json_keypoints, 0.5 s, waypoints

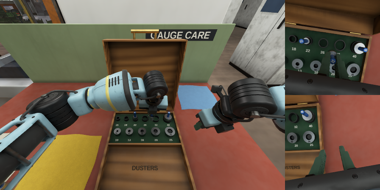R 406 -234 152, 26 4 -96, 17 -99 1, 34. L 502 -44 116, 25 -2 -97, -8 -100 0, 12. Base. Head 0 41. Camera 175 0 517, 75 0 -66, 0 -100 0
{"right": {"points": [374.3, -238.6, 267.2, 401.3, -207.5, 151.3, 410.5, -261.0, 151.8]}, "left": {"points": [472.5, -41.4, 232.3, 501.0, -60.2, 116.2, 503.6, -28.1, 116.1]}, "base": [0.0, 0.0, 0.000], "head": [0.003, 0.721]}

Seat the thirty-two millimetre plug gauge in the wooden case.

{"right": {"points": [374.2, -238.6, 267.3, 401.2, -207.4, 151.3, 410.4, -260.9, 151.8]}, "left": {"points": [499.4, -66.3, 208.5, 529.5, -79.1, 92.6, 531.1, -59.2, 92.6]}, "base": [-0.2, 0.0, 0.000]}
